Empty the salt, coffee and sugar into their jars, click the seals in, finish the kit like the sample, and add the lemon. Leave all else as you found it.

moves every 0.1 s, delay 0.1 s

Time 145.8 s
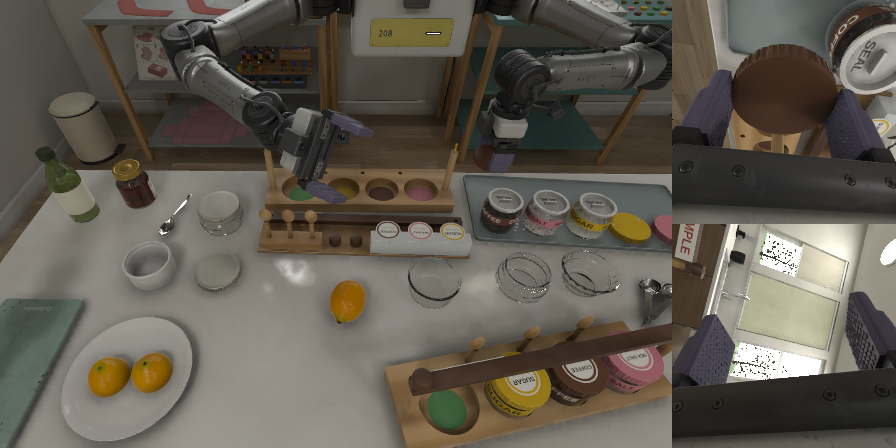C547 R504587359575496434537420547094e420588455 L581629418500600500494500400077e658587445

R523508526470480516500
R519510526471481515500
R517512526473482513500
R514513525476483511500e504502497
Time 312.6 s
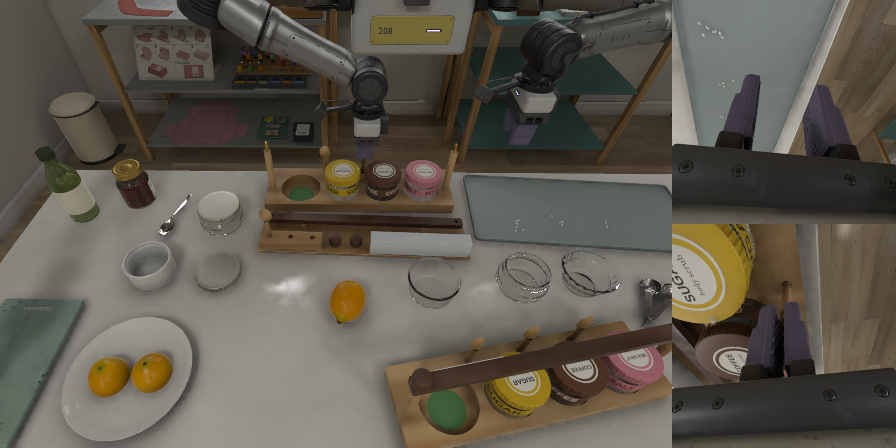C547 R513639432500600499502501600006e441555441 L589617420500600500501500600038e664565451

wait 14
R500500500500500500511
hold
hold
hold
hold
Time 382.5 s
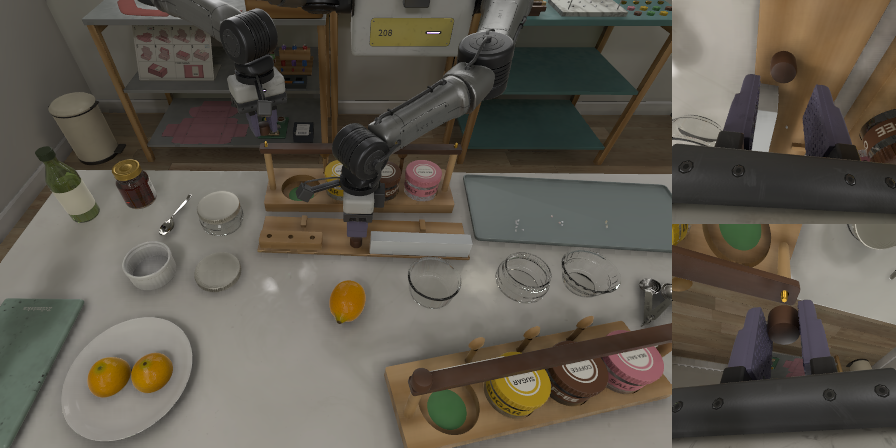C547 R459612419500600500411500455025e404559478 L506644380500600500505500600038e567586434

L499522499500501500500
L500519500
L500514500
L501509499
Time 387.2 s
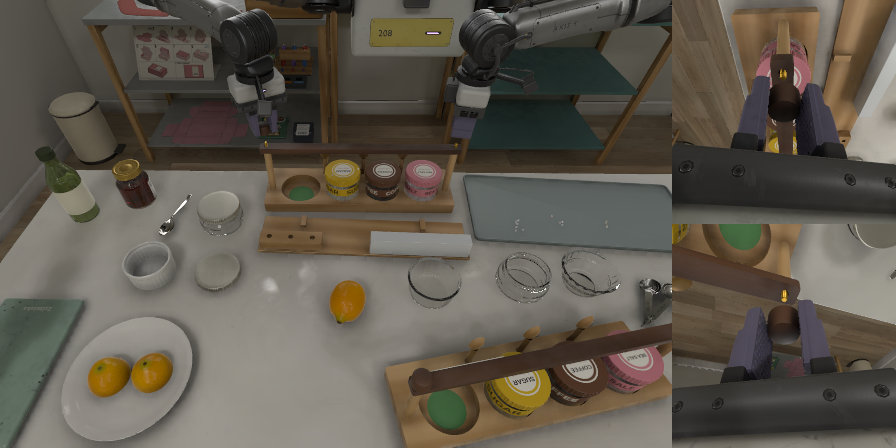C547 R459612419500600500411500455025e404559478 L559612417499600500477500403025e638553437

hold
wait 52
R500504500 L500504500
R500508499 L500508500
R500512499 L499512501
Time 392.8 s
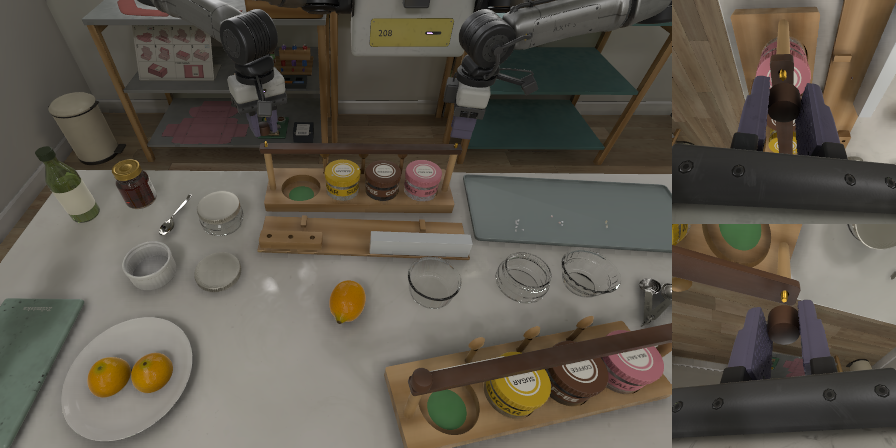C547 R459612419499600500411500455025e404559478 L559613417499600500477500403025e638553437

R500513499 L499514501
R500513500 L500513500
R500511500 L500511500
R500508500 L500508500e498500499
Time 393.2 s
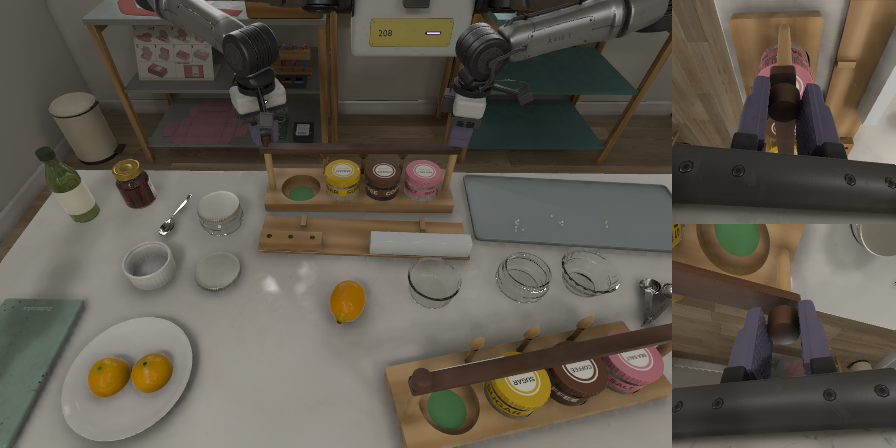C547 R459618418499600500411500455025e404561477 L559618417500600500477500403025e637556436

R500506501 L500506500
L500504501
hold
hold
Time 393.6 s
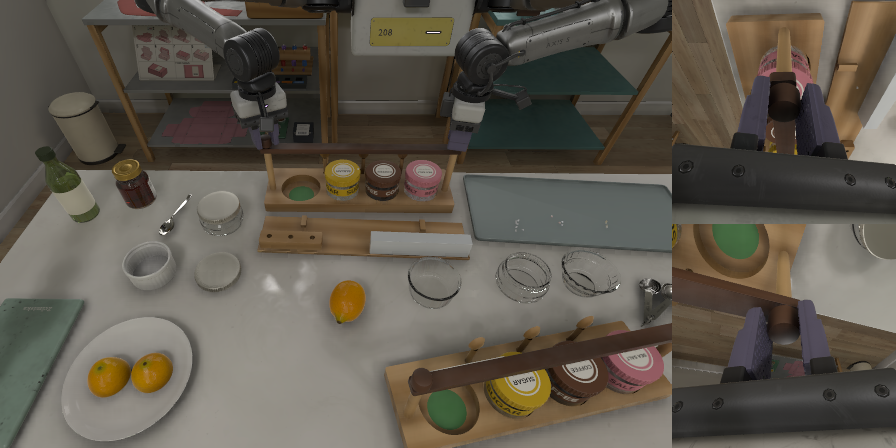C547 R459620418500600500411500455025e404561477 L559620417500600500477500403025e637556436

hold
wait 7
R500504501500522500500e501499499 L500504501500523500500
R500504501500546500500e501499499 L500504501500546500500
R500504501500555500500e501499499 L500504501500555500500
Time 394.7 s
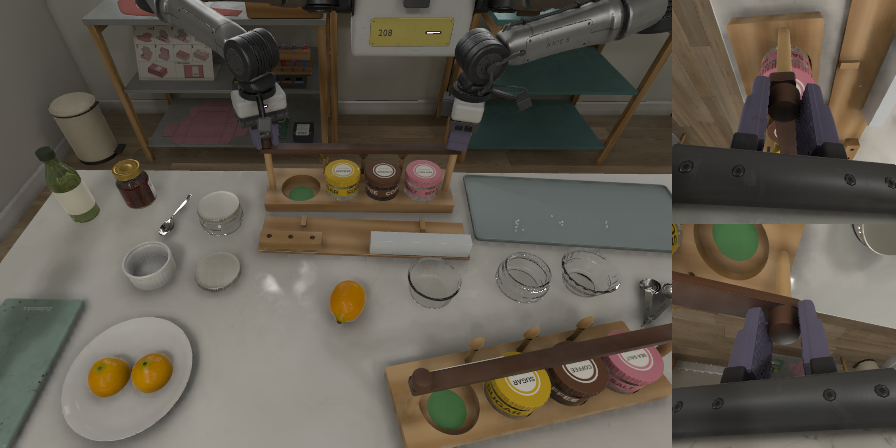C547 R459620418499600500406499466025e404561477 L559620417500600500465500406025e637556436

R500504501500556500500e500499500 L500504501500556500500
R500504501500556500500e500499500 L500504501500556500500
R500504501500556500500e500499500 L500504501500556500500
R500504501499557500500e500497501 L500504501500556500500
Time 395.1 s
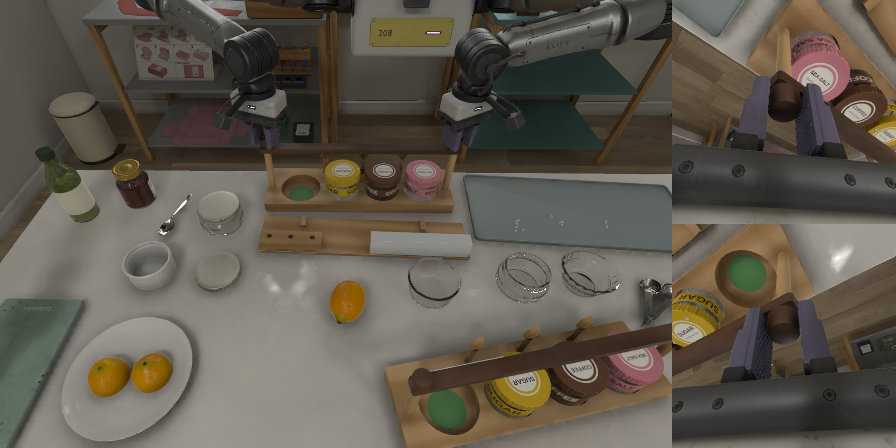C547 R459620418500600500411499545025e404560477 L559620417500600500408500461025e638559435

R500504501499557500500 L500504501500556500500
R500504501500556500500 L500504501500557500500
R500504501500556499500 L500504501500557500500e500506499
R500504501500556499500 L500504501500556500500e499504499
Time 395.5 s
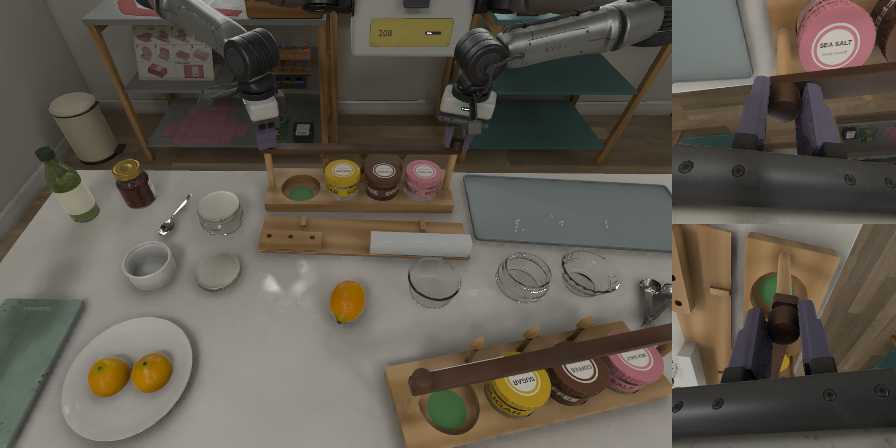C547 R459620418499600500474500596025e404560477 L559620417500600500410500543025e638562435

R500504501500557500500 L500504501500556500500e500506499
R500504501500557500500 L500504501500556500500e500507499
R500504501500556500500e501497499 L500504501500556500500e501506500
R500504501500556500500e501496499 L501504501500556500500e501506500
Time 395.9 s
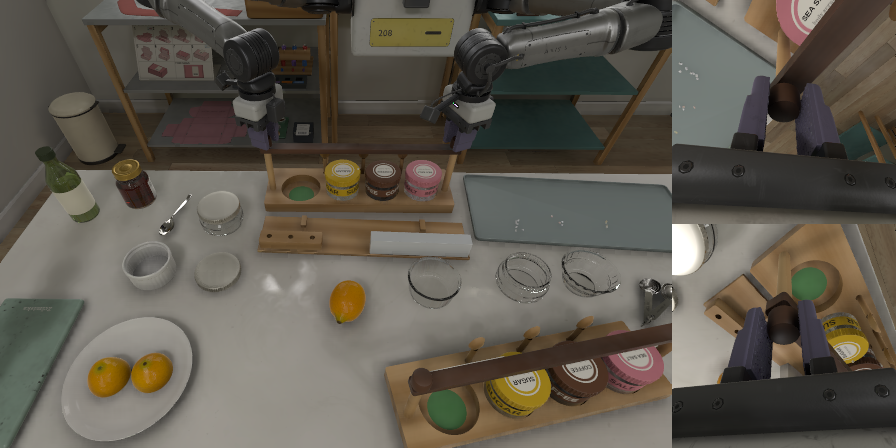C547 R459620418500600500554500584025e404559477 L559620417500600500470500596025e638563435

R500504501500556500500e501498499 L501504501500556500500e502506500
R500504501500556500500e501499499 L501504501500557500500e500507499
R500504501500557500500e501499499 L500504501500557500500e501506499
R500504501500556500500e501499499 L500504500500556500500e500505499
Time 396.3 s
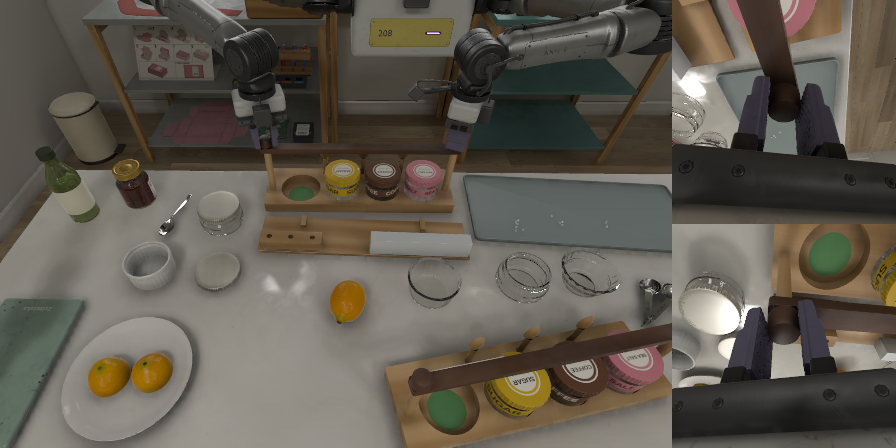C547 R459620418500600500598500517025e404558477 L559620417500600500551500586025e638565434

R500504501500556500500e499506499 L500504500500556500500e501505500
R500504501500556500500e498508499 L500504500500556500500e501505501
R500504501500556500500e499504500 L500503500500556500500e501505500
R500504501500557500500e501499499 L500503500500556500500
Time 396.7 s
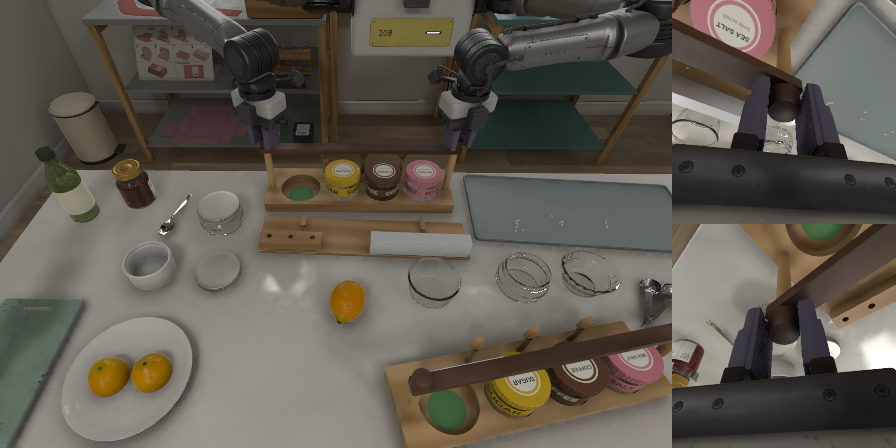C547 R459620418500600500579500439025e404559477 L559620417500600500598500521025e639566434

R500504501500557500500 L500503500500556500500
R500503501500556500500 L500503500500556500500
R500503501500554499500 L500503500500554501500e501504500
R500503501500545499500 L500503500500545500500
